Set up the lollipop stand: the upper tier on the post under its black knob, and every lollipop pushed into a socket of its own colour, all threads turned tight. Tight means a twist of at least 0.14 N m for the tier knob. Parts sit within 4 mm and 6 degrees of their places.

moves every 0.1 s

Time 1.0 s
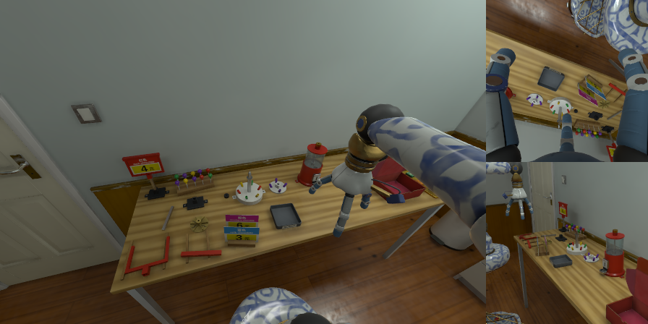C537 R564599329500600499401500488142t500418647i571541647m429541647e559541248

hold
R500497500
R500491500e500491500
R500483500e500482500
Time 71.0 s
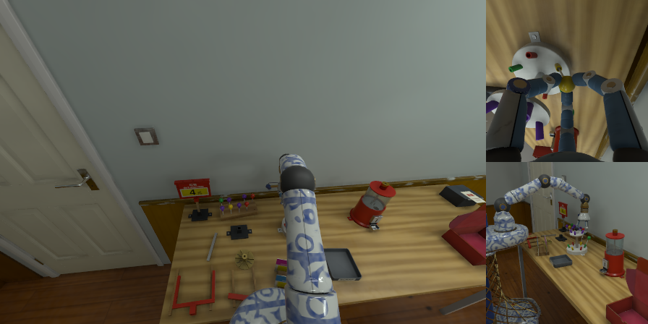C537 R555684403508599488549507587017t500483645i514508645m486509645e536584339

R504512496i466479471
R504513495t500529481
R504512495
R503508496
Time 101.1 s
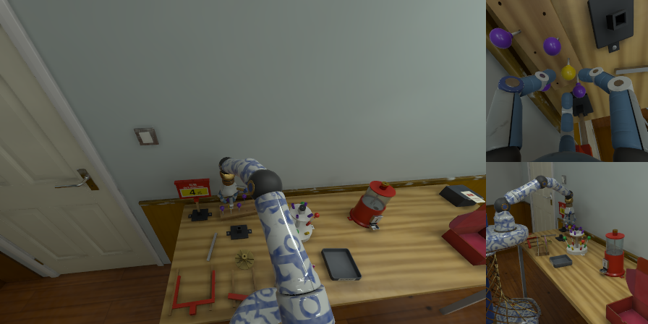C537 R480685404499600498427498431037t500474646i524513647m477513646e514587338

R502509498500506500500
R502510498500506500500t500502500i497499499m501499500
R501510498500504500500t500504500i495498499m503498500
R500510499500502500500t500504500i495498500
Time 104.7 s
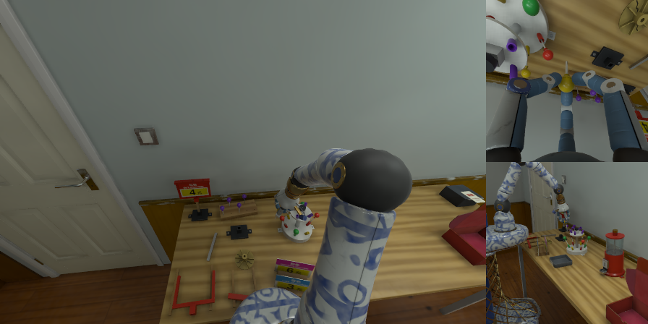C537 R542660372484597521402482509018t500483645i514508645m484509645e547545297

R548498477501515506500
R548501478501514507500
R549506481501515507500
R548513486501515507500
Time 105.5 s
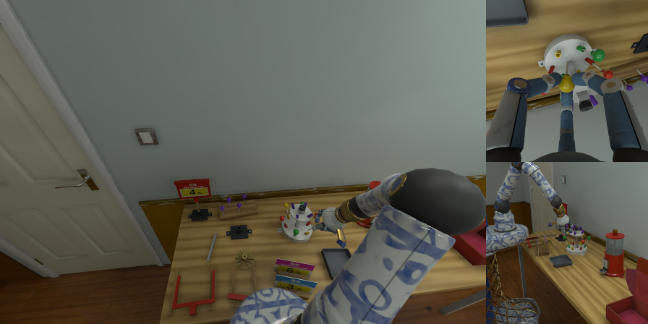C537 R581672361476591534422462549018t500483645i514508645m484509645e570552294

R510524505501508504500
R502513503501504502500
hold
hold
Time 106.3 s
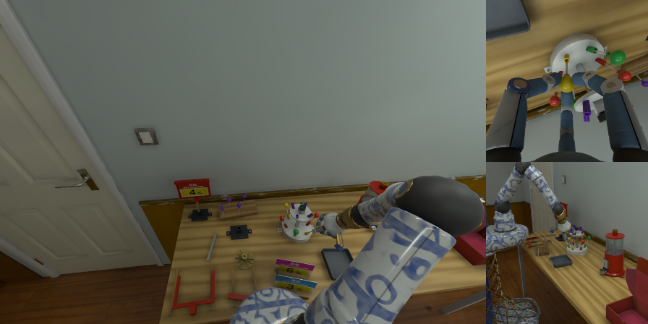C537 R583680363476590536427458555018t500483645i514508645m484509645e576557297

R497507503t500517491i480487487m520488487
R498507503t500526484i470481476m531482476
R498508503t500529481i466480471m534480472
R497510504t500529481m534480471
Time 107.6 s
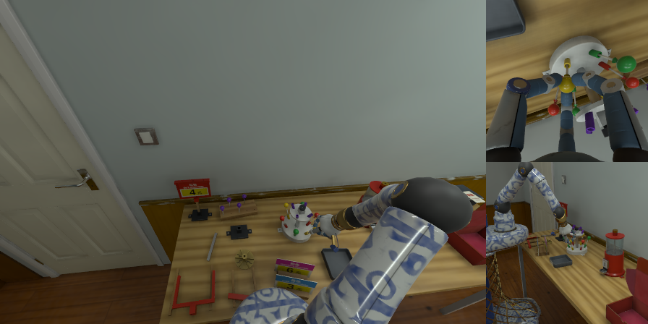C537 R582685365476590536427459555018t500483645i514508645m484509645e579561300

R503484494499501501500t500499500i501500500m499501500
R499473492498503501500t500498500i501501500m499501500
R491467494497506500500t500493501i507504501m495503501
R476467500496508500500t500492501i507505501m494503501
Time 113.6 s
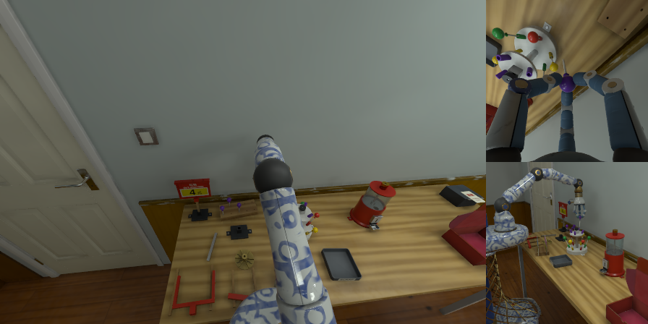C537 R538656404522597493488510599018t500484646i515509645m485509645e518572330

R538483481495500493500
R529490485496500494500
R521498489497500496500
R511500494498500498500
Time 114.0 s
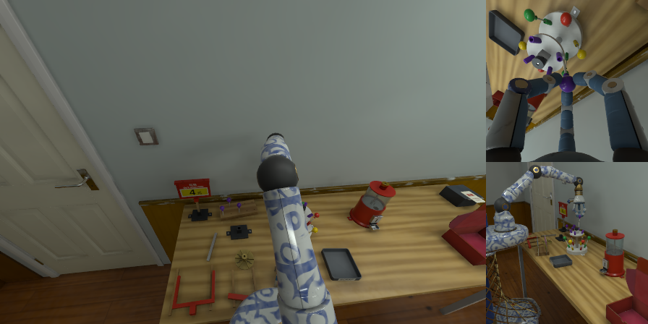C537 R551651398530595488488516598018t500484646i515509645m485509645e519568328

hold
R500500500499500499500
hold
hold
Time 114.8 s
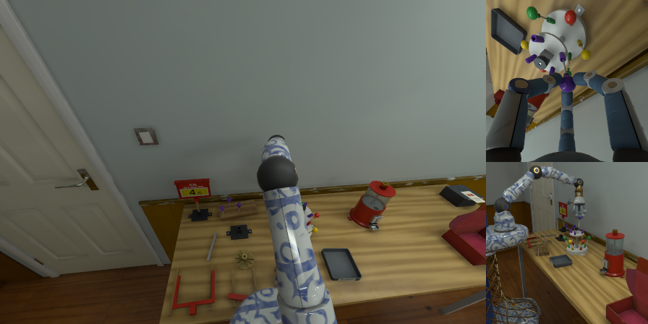C537 R553653397531594487489518598018t500484646i515509645m485509645e519569328

R503507498t500523486i473484480m528484480
R503509497t500529481i466480471m534480471
R504510497t500529481m535480471
R504511496
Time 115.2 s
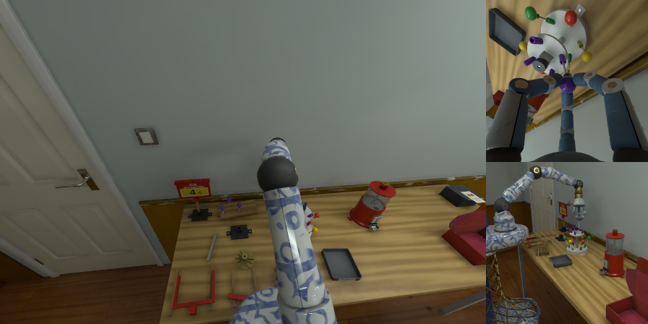C537 R554656396531594487488517598017t500485645i514509644m485509645e519569329

R505512496
R505511496m534479471
hold
hold
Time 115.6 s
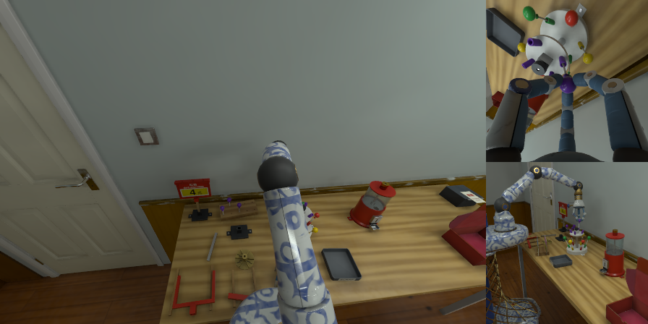C537 R555658396531594488488517598017t500485645i514509644m485509645e519569329

R503506498
hold
Rt500525484i468481475m532481475
R502503499t500522487i472483480m528483480
R501501499t500519489i475485483m525484483
R501500498t500518490i477486485m523486485
Rt500517491i478487486m522487486
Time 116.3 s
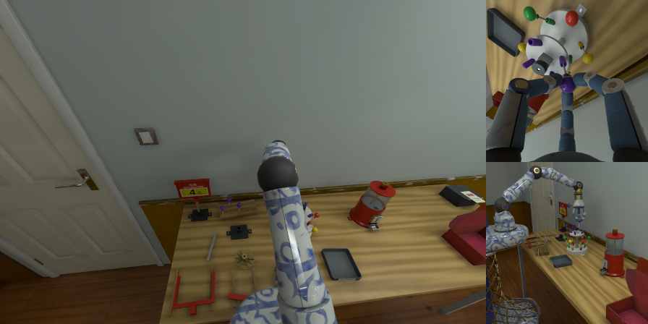C537 R554658395531594487488517598017t500485645i515509645m485509645e519569328

R501501498t500516492i479488487m521487487
Rt500515492i481489488m519488488
Rt500514493i482489489m518489489
R501501499i483490490m518489490
Rt500510495i487492493m513492493
Rt500504498i495497498m505497498
R500499500t500499500i500501500m499500500
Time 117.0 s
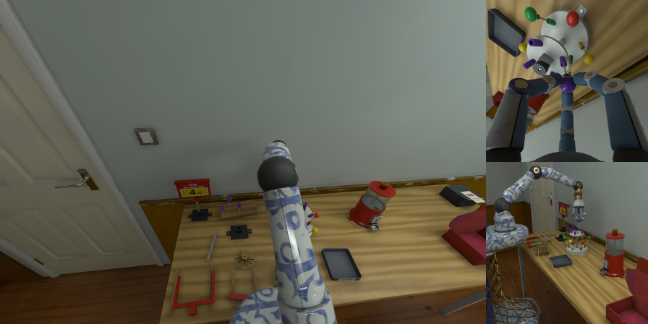C537 R554658395531594487488517598019t500484646i516510645m484510645e519569328

R497491501t500499500i501501500m499500500
R493484502t500499500i501501500m499501500
R483484504500497502500t500498500i502501500m498501500
R473491506500494505500t500492500i506503500m494503500
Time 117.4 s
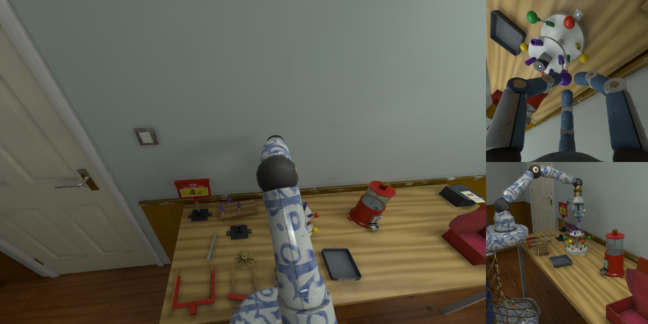C537 R549652397529595488485517597023t500481646i517511645m482511645e518568327

R463504508501491506500t500492501i506502501m495503501
R456515508501490507500i505502501m496502501
R453521508501490508500t500497501m497501501
R454524508501490508500
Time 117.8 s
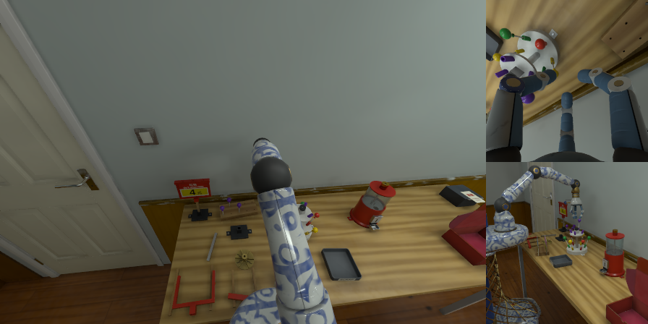C537 R529659400520598493469514594036t500474647i522513646m478513646e515569327

R455525508501491508500
R455525508501491508500t500499500
R455526508501491507500
R456527507502491507500
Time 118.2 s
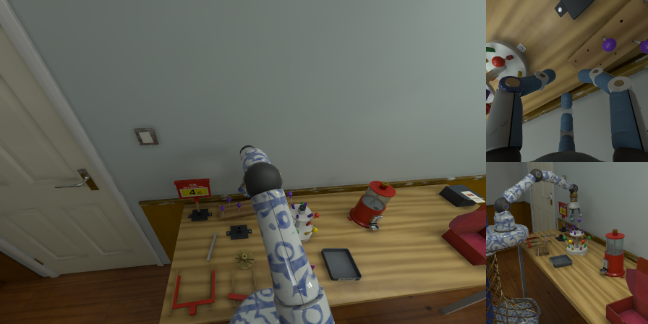C537 R509671404511599496456509589037t500473647i523513646m477513646e511575331

R457528507502490508500
R461528507502491508500
R471525506501493506500
R482520503501495504500
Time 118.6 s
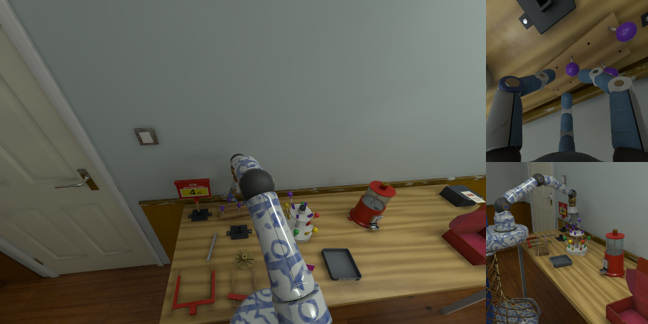C537 R494682406502600498445503583037t500473647i523513646m477513646e508583334

R492511501501497503500
hold
hold
hold
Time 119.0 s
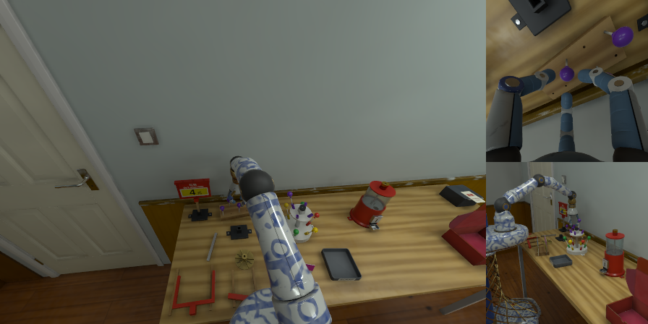C537 R493684406500600499443501582037t500473647i523513646m477513646e508585335

R500507500
R500514499t500503500i498499500m502499500
R500515499t500505500i497498500m504498500
R500511499t500505500i496498500m504498500e495505500
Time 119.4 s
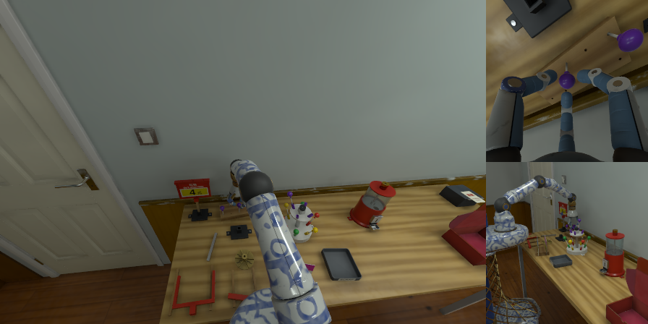C537 R493690406500600499443501582032t500477647i521512646m479512647e507587336

R500506500t500505500i496498500m504498500
Rt500505500i496498500m504498500
R500500500i496498500m504498500
Rt500507497i492495496m509495496
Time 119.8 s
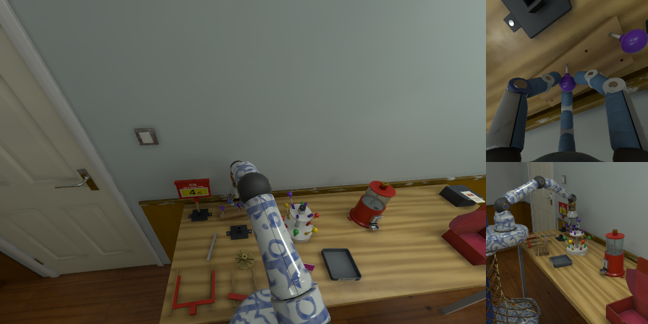C537 R493691406500600499443501582022t500482647i517510646m483510647e506588336

Rt500513493i484490491m517490490
R500498500t500511495i487492493m514492493
R500492500
R500485500t500512495i485492492m515491492
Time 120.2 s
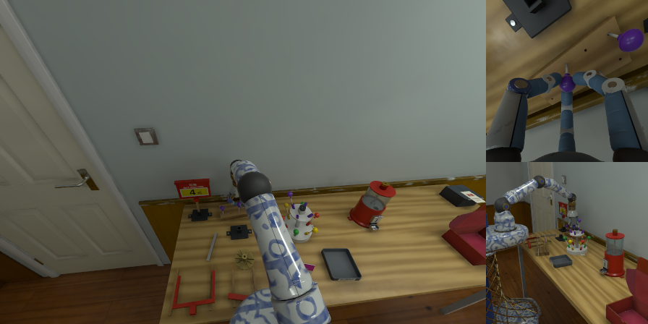C537 R493688406500600499443501582019t500483646i516509645m485509646e506587336

R500480500
R500478500t500511495i486493493
R500479500t500510495i487493494m513492493
R500484500t500509496i489494495m512493494
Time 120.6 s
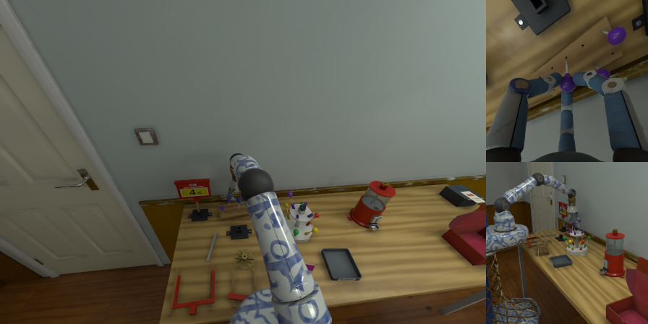C537 R493679406500600499443501582018t500484646i515509646m485509646e507582334

R500491500t500508496m511493494
Rt500507497i490495495m510494495
Ri491495495m509494495
Rt500506497i491495496
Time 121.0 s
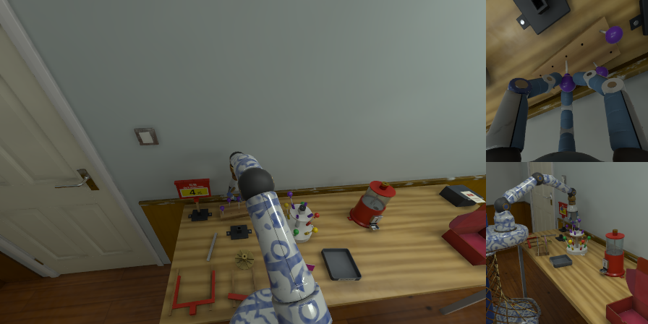C537 R493678406500600499443501582019t500483646i515509646m484509646e507582333

R502499499500499500500i492496496m508495496
R510495494502498499500
R519490487503497497500t500507497m509495496
R529484479504495496500t500508496i490495495m510494494
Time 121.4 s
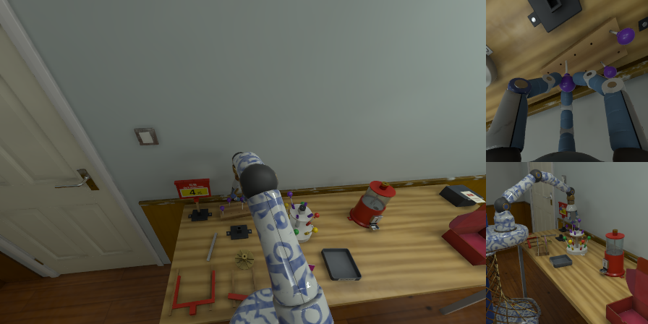C537 R498675402502600502440500580019t500483646i515509646m484509646e508576330

R536481474505493495500m511494494
R540479472505493495500
R540479472505493494500t500509496i489494494m512493494
R540480473505493494500t500510495i487493493m513492493
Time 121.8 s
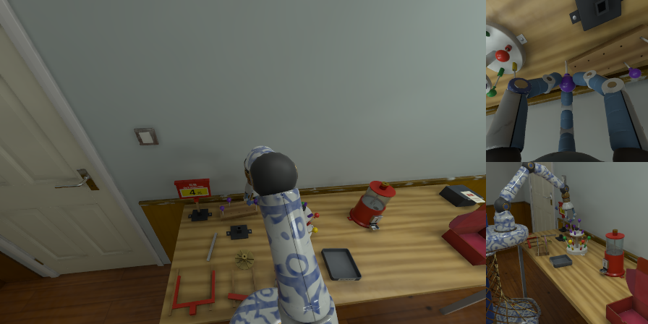C537 R516666391509599512432498573019t500483646i515509646m484509646e514559317

R539480472505493494500
R540480472505493494500
R540480473505493494500m514492493
R541481473505494494500t500511495i486492492m514492492
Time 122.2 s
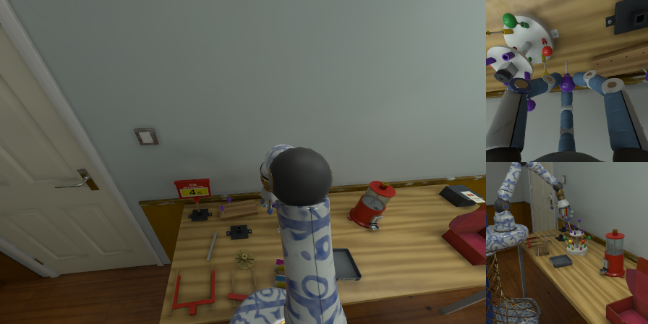C537 R534657379515596522424497565018t500484646i515509645m484509646e521547303

R541482473505493494500
R541483474505493494500
R539485475505493494500
R532493482504494494500
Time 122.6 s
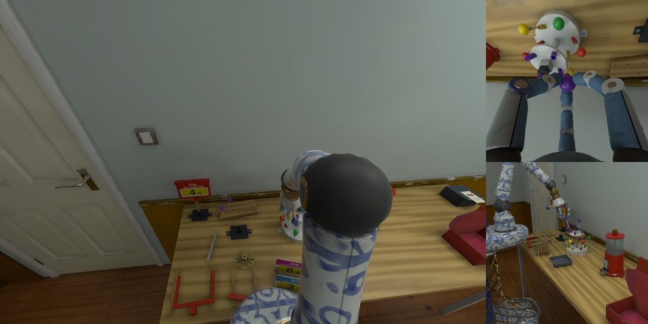C537 R551650368520593532417499556018t500484646i515509645m485509646e528540287

R523499489503496495500
R512501496502498497500
hold
hold
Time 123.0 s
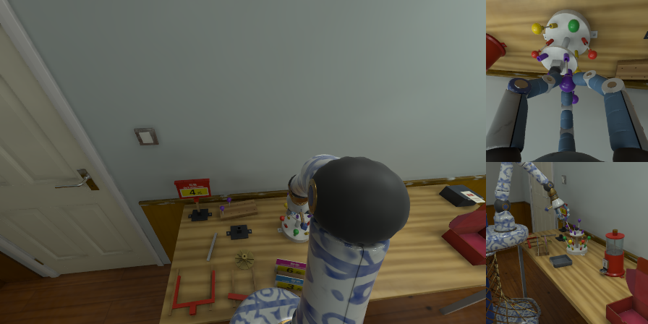C537 R556651366522591535415500553018t500484646i515509645m485509646e530539284

hold
R500503502
R500506503499500499500
R501507503
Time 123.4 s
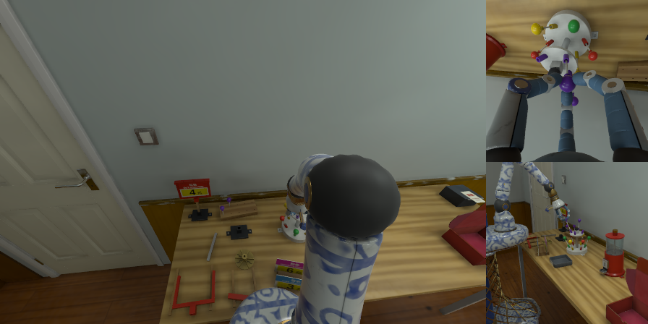C537 R556652367523591534415502553018t500484646i515509645m485509646e529539286

R502507503t500514494i482490490m518490490
R502507503t500523486i472484479m529483478
R503509503t500529481i465480471m535480470
R503511504t500528482i466481472
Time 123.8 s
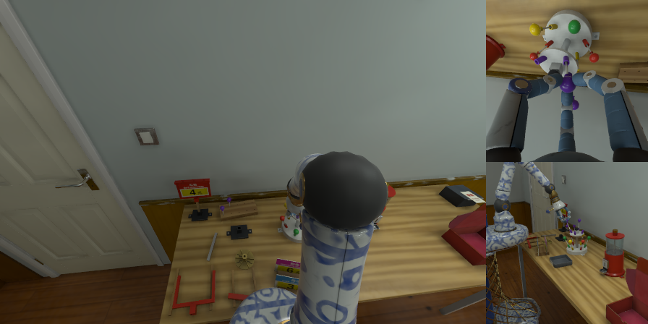C537 R557655368523591534416502554017t500485645i514509645m485509645e529540290

R503512504i466480471m535479470
R503511504t500527482
R503510504
R503508503
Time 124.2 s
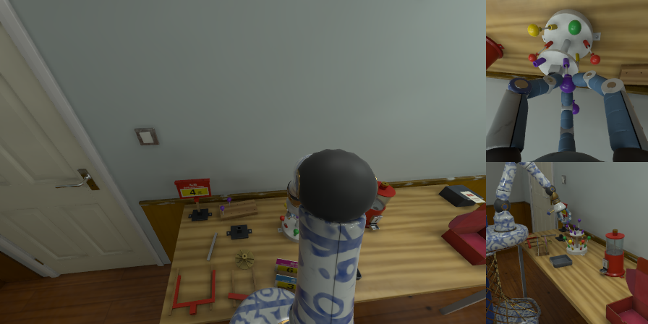C537 R558658370523591535415502553016t500485645i514509645m485509645e529541293

hold
hold
R501504502t500515492i481488488m520488488
R500500500t500500501i499500500m501500500
R498493497t500499500i501500500m499500500
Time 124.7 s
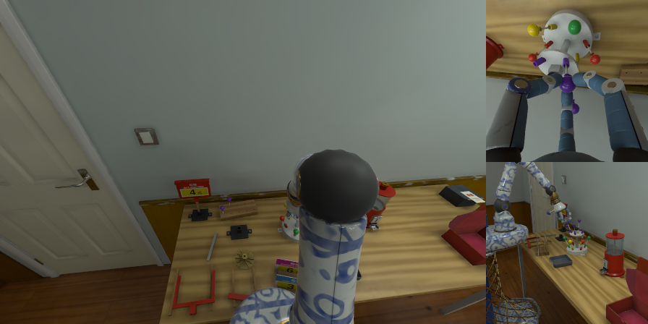C537 R557657369523591534415502553018t500484645i515509645m484509645e529541292

R495486494t500499500i501501500m499501500
R486484494500500502500t500499499i501501500m499501500
R477488497499500504500t500494500i505503500m495503500
R465497502498499505500t500492501i506503501m494503501
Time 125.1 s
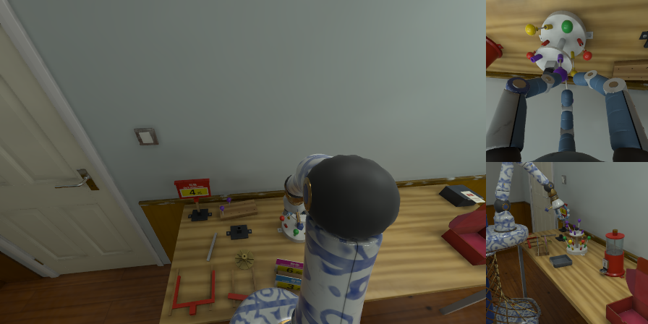C537 R551652367521592534415499553023t500482645i517510645m482510646e529539285

R455506506498498505500t500492501i506503501
R452513509498498506500t500495501m497502501
R452515510497499506500t500497501i503501501
R453516510497499506500m499501500
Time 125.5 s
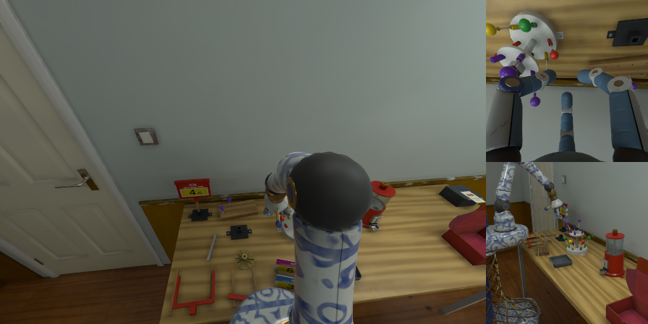C537 R531656370513594531415495552036t500474646i522513646m478513647e524541291

R453517510498499506500
R453517511499499506500
R454517512498499506500m499500500e482512520
R455517514498498506500
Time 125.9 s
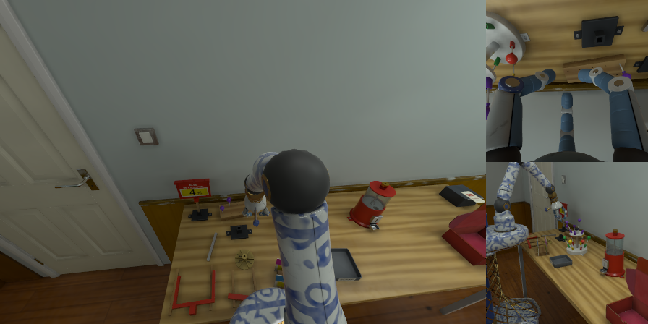C537 R510664375505596527415490551037t500473647i523513647m477513646e516546300

R456517516498498506500
R457517518498499506500
R458517521498499506500
R460516525499499506500
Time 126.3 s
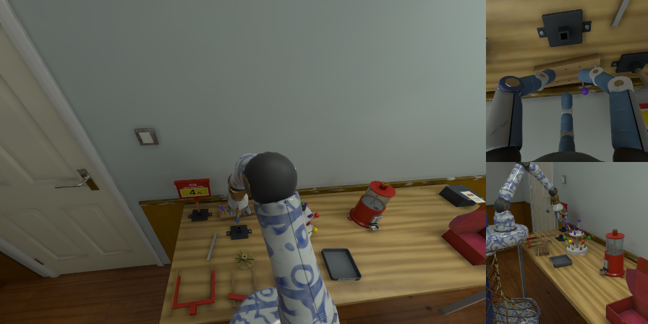C537 R490672383497597524415485550037t500473647i523513647m477513646e510554310

R463516529499498506500
R466518532498498506500
R470520532498499506500
R479519524499499505500
